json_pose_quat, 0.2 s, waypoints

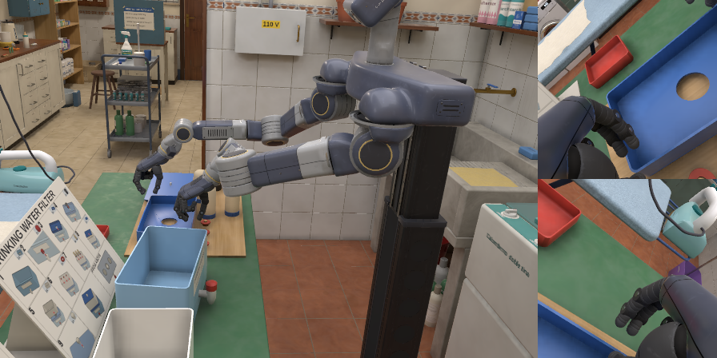R 633 -396 89, 1 0 -100, 100 -3 1, 24, tips 15 27 124, 24 67 125, 6 66 125, -10 40 66, -22 39 60. L 477 -188 96, 0 1 -100, -100 4 0, 24, tips 15 -27 124, 24 -66 125, 6 -66 125, -10 -40 66, -21 -39 60. Base. Camera 405 1115 740, -11 -92 -37, -99 9 6
{"right": {"position": [0.633, -0.396, 0.089], "rotation": [0.002, 0.716, 0.698, 0.002], "gripper": 0.024, "thumb": [0.015, 0.027, 0.124], "index": [0.024, 0.067, 0.125], "middle": [0.006, 0.066, 0.125], "ring": [-0.010, 0.040, 0.066], "little": [-0.022, 0.039, 0.060]}, "left": {"position": [0.477, -0.188, 0.096], "rotation": [0.002, -0.693, 0.721, 0.004], "gripper": 0.024, "thumb": [0.015, -0.027, 0.124], "index": [0.024, -0.066, 0.125], "middle": [0.006, -0.066, 0.125], "ring": [-0.010, -0.040, 0.066], "little": [-0.021, -0.039, 0.060]}, "base": [0.000, 0.000, 0.000]}

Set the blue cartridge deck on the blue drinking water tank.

{"right": {"position": [0.633, -0.396, 0.090], "thumb": [0.015, 0.027, 0.125], "index": [0.024, 0.066, 0.125], "middle": [0.006, 0.066, 0.126], "little": [-0.021, 0.039, 0.060]}, "left": {"position": [0.480, -0.200, 0.089], "rotation": [-0.002, -0.695, 0.719, 0.000], "thumb": [0.015, -0.028, 0.124], "index": [0.023, -0.067, 0.126], "ring": [-0.010, -0.041, 0.065]}}
